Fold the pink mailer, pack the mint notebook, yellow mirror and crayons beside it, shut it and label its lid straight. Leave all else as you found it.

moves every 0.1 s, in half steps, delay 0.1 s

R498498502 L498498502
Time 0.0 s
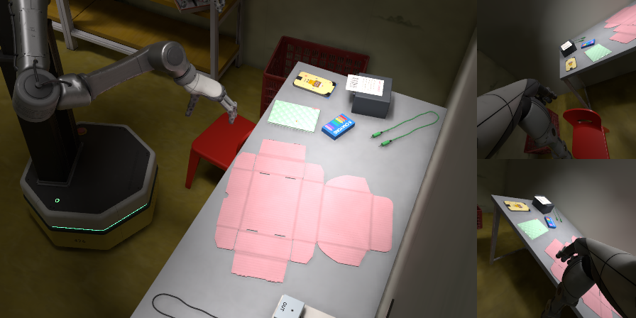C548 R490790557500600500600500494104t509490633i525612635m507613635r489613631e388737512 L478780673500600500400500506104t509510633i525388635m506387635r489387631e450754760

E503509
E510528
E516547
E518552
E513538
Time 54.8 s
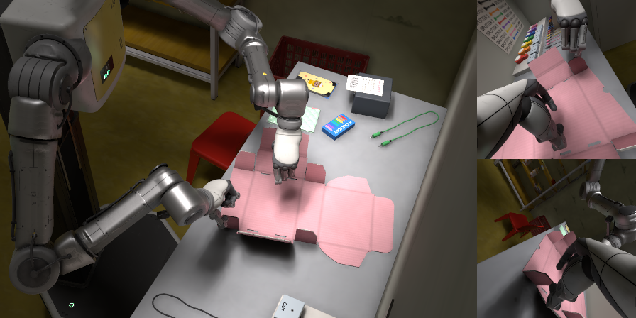C548 R505802478544590502520487597017t516527622i517574624m507547581r489544572e401776420 L538807513500598518503482598016t516472622i517426624m507453580r489456571e508757609

L498558502
L498530502
L498510502500500498500
hold
hold
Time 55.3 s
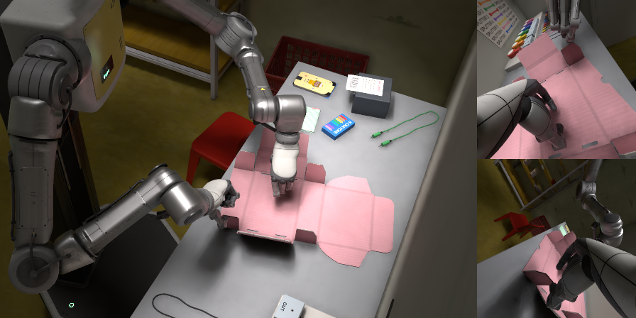C548 R505802478544590502520488597017t516527622i517574624m507547581r489544572e401776420 L538816513500598518503482598016t516472622i517426624m507453580r489456571e505760608

hold
hold
hold
R499498504
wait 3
R500512502500498500500 L498516498
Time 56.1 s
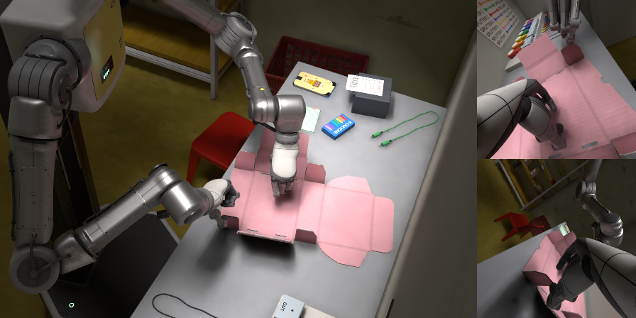C548 R505802478544590502520488597017t516527622i517574624m507547581r489544572e401776420 L538815513500598518503482598016t516472622i517426624m507453580r489456571e505760608

R500528502 L495534497500498500500
R499542504 L495534497
R499546508 L496522501
R499530508 L498516502
R497510505 L497518505
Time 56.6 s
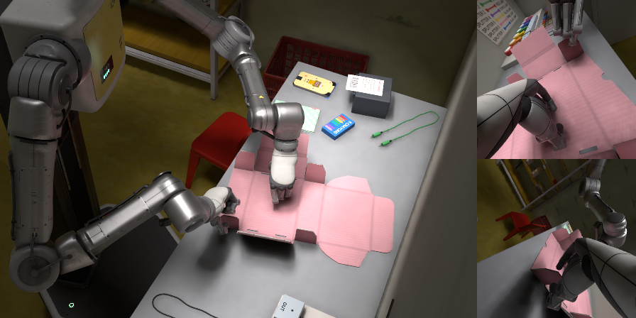C548 R505812479544590503519487597017t516527622i517574624m507547581r489544572e400777422 L538822512500598517502483598016t516472622i518428622m507453580r489456571e503762607

L497518507
Li499497503
L497514509502500500500i499496504
Li499495504
Rt500502500i500497500 Li499494505
Rt501505500i501494500
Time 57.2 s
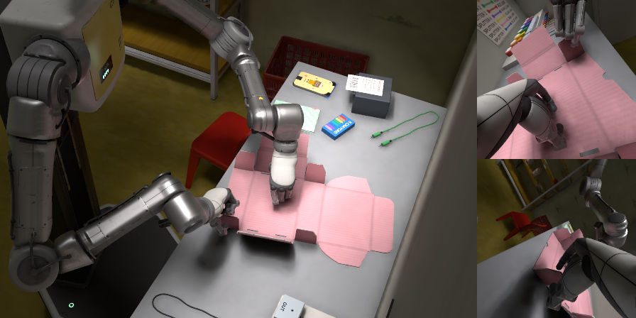C548 R505812479544590503519487597017t516528622i517574624m507547581r489544572e400777423 L538822511500599516501484599015t516472622i518429621m507453580r489456571e503763606

R500498502 Li498493506
Rt501505500i501494500 Li498492506
Rt501505500i501494500 Li498491506
Rt501505500i501494499
Rt501505500i501494499 Li498490506
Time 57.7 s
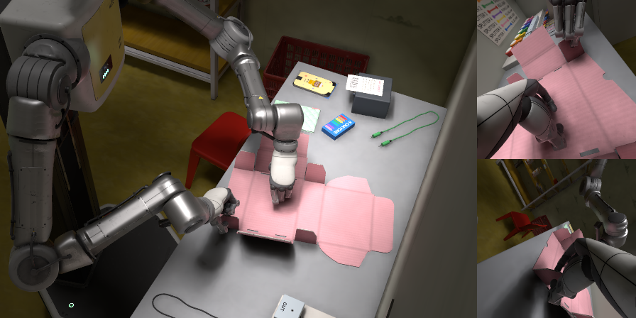C548 R505812479544590503519487597004t517536622i519564624m507547581r489544572e400777423 L538822511500599516501484599015t516472622i518429622m507453580r489456571e503763606

R500498502502500500500t501505500i500495500 Li498489506
Rt501505500i500495500
Rt501505500i500495500 Li498488506
Rt501505500i501495500 Li497487506
Rt500501500i500499500 Li497487507
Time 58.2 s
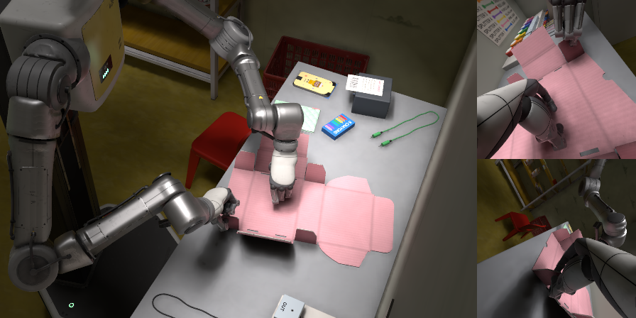C548 R505811479544590504519486597000t518542623i520558625m507547581r489544572e400777422 L538822511500599516502484599015t516472622i518429622m507453580r489456571e503763607

Rt500504498i500496497m500500498r500500498
Rt500507497i501492495m500500496r500500497 Li497486506
Rt501509496i502490494r500500497
Rt501509496i502491495m500500497r500500497 Li497485506
Rt501510496m500500497r500500497 Li497484506
Rt501510496m500500497r500500497
Rt501509496m500500497r500500497
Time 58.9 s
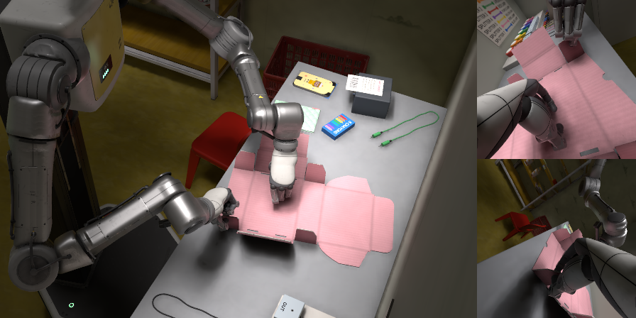C548 R505812479544590504519486597000t518543622i520557623m507547575r489544567e400777422 L538822511500599516502484599015t516472622i518429623m507453580r489456571e503763607

R502498502500500502500t500509496m500500497r500501497 Li497483505
R516490501500502510500e535502500
R535482500497504519500t500509497m500500497r500501497e569500498 Li497482505
R548480498496504525500e589496496
R554486496498506525500t501509497m500500497r500501498
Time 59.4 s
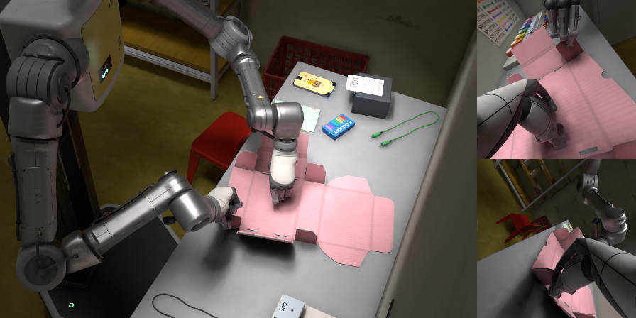C548 R509810479536593502522489597000t518543622i520557623m507547571r489545562e411777422 L538822512501599516501484599016t516472622i517427623m507453580r489456571e503763607

R554494496500506524500
R552500497500504524500t501509497m500501498r500502499
R551508499500504522500
R547516500500504520500
R541522501498502521500
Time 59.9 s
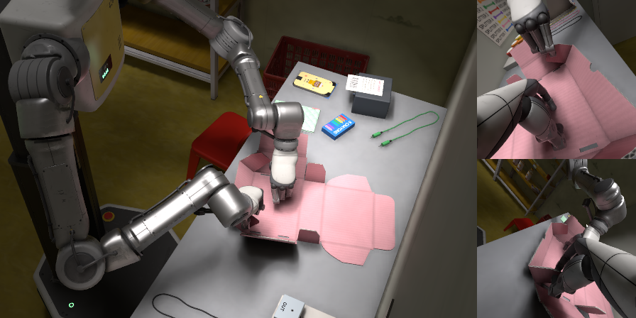C548 R521810478515599501528495596000t518543622i520557623m507548568r489547560e431774423 L538822512501599516501484599017t516472622i517425623m507453580r489456571e503763607

R535528500498502521500 Li498486505
R529530501497502517500
R523530502498500511500
R513520502499500504500 Li498487506
R504510501498500502500
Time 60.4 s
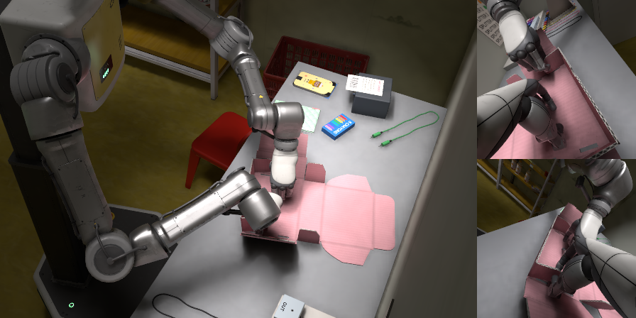C548 R528817478500600499529501596000t518542622i520557623m507548568r489547560e442773426 L538822512501599516501484599017t516472622i517425623m507453580r489456571e503763607

hold
hold
R498502500t501508497i500494497
R498500500t500503499i500498499
Rt500499500i501500500
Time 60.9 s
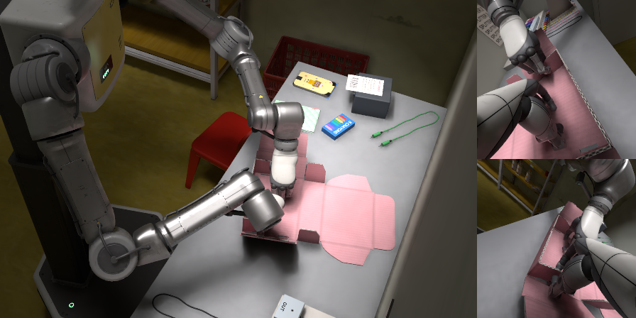C548 R528817478499600499529501596000t518542622i520557623m507548567r489547560e443772426 L538821511501599516501484599016t516472622i517426623m507453580r489456571e503763607

R498500502i501501500 Li498487505
R498498502t500499500
R498496500i500502500
R498496500t499497500i499503500
R498496500502500500500t499494500i498508500m500499505r500498504 L493520507
